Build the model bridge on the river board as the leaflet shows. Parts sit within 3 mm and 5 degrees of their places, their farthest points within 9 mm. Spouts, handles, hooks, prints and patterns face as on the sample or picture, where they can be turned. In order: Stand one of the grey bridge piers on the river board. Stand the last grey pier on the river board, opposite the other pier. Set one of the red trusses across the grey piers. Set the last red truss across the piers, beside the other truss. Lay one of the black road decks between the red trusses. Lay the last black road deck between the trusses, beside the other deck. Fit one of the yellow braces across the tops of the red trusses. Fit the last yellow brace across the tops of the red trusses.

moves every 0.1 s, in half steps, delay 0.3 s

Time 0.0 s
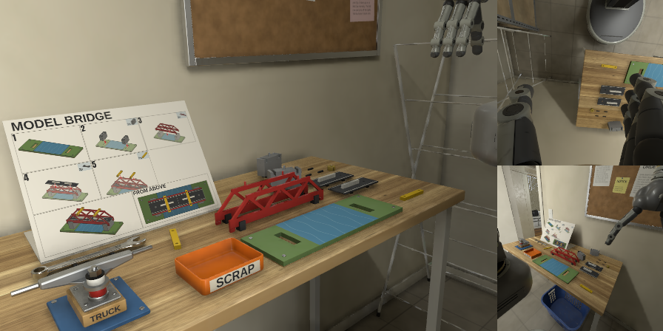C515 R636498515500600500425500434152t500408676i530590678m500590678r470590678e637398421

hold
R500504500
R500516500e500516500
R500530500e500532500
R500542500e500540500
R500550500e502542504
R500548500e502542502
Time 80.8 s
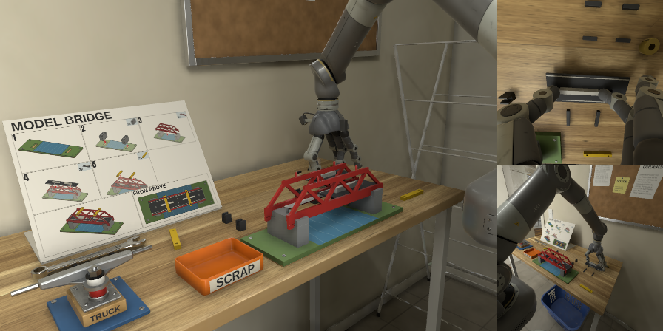C515 R553578529501600501579499562065t500453676i530602674m500542678r470602673e579453453

R527446469502456504500
R529466463502448504500
R526480459502444504500
R516484454501444506500
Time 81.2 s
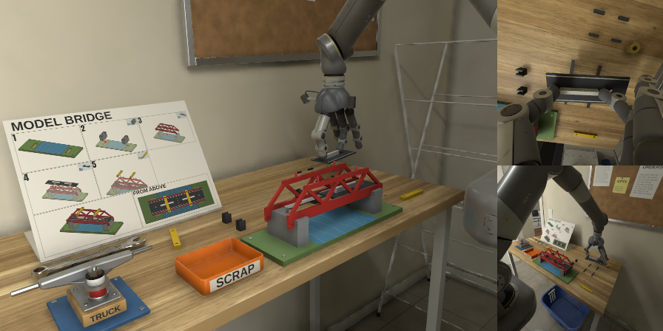C515 R556562525499600503565498576065t500453676i530602674m500542678r470600675e586444445

R508484453501444506500
R499484452501442506500
R491484451499442506500
R487486449497444506500
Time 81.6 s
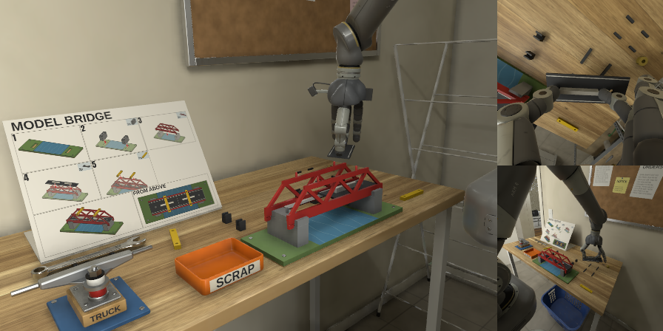C515 R561558516493600504528498596065t500453676i530602674m500542678r470600675e597436437

R483486449497444506500
R477484448497444506500
R475484446497444506500
R473484446497444506500
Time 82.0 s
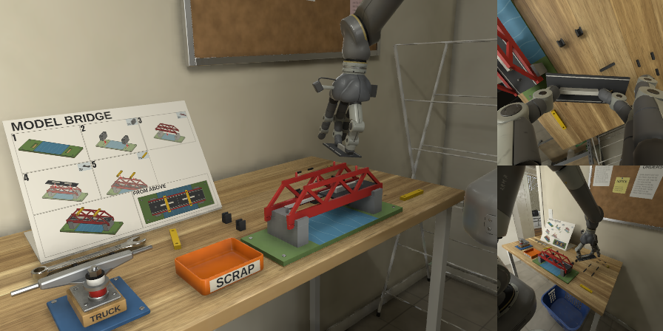C515 R558554505487599499484499599065t500453676i530602674m500542678r470600675e603432432

R471486447495444507500
R467486447494442505500
R465484445494442505500
R465484445492444505500
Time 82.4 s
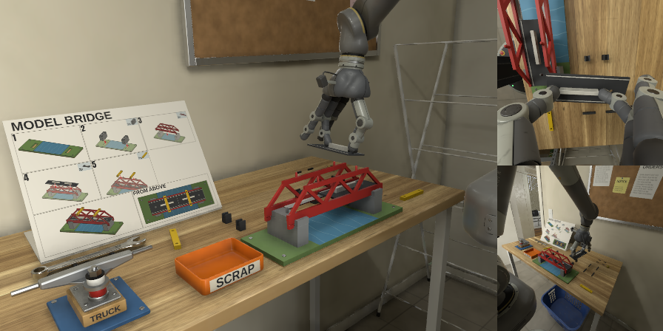C515 R553551492485598491443499582065t500453676i530602674m500542678r470600675e606430428

R465486445492444503500
R465486447492444503500
R463486445492444503500
R465484445492444501500
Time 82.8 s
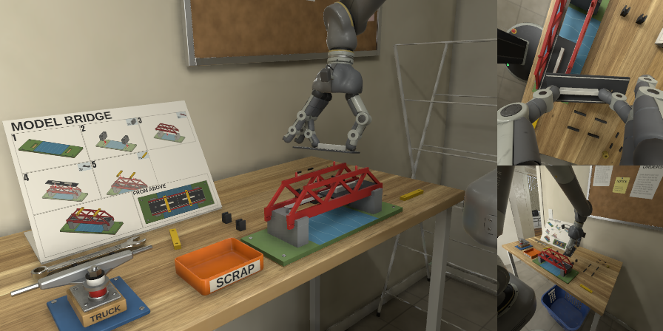C515 R545547480488597480413499550065t500453676i530602674m500542678r470600675e606429426

R465484445492442501500
R462486443492442499500
R462486443492444499500
R462486443492444499500
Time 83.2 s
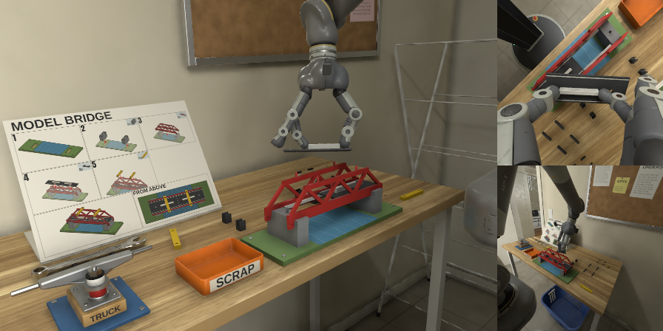C515 R538544467498596472400500508065t500453676i530602674m500542678r470600675e603430427

R465490445492446497500
R465496449494448497500
R470508457496456496500
R481524468496470498500
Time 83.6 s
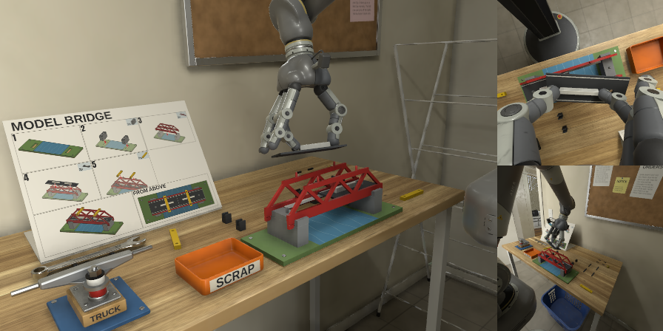C515 R530541455512594468407500464065t500453676i530602674m500542678r470600675e597432429

R490532483498484500500
R497530494
R500520498500500500500
hold
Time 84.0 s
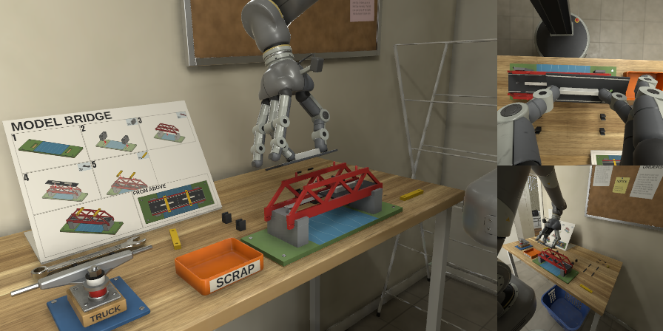C515 R525544446523593470421500439065t500453676i530602674m500542678r470600675e590435431

R500502502
hold
hold
R502510500498500502500
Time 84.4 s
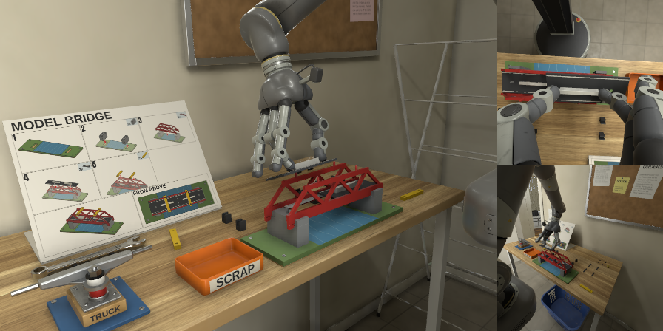C515 R524548446524593471421500438065t500453676i530602674m500542678r470600675e588437432

R504522502i500506496m500488498r500499500
R504528504498500502500
R502530502
R500530500r500498501
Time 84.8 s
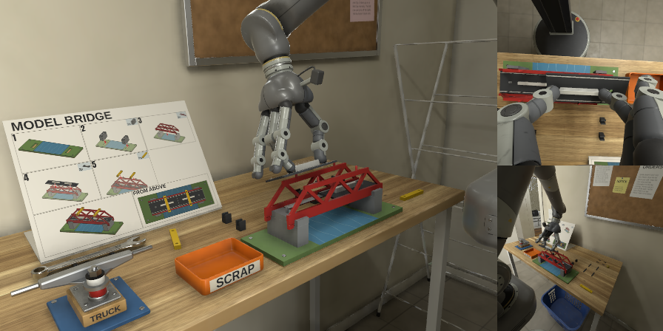C515 R525549446523593470421499438065t500453676i530602674m500542678r470600675e588437433

R500528500502500502500
R502522498509500507500
R504514496517500512500
R507508491522500516500
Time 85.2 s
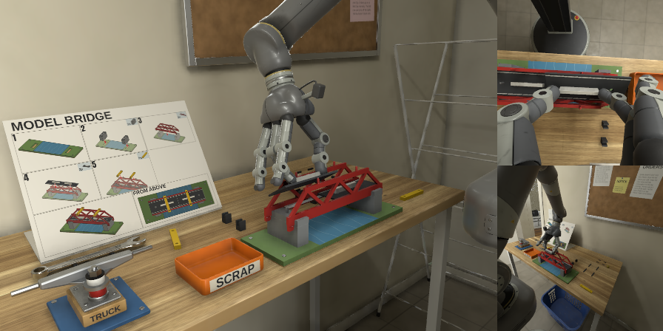C515 R525556446522593470421498438065t500453676i530603674m500541678r470598675e587439435

R507508491522500518500
R505510493522500518500
R505508491522500518500
R505508491519500514500
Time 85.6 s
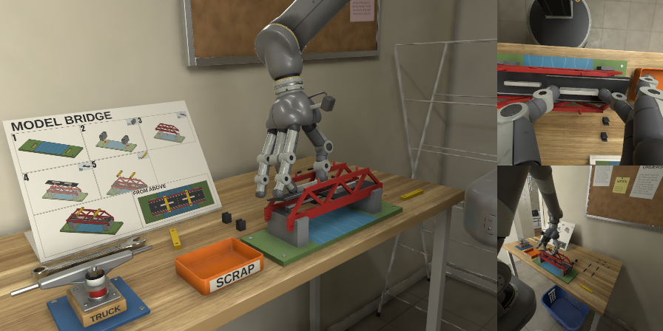C515 R526560445513597482422499438065t500453676i530603674m500541678r470597676e590435430

R505506493515500513500
R504504498509500507500
hold
hold
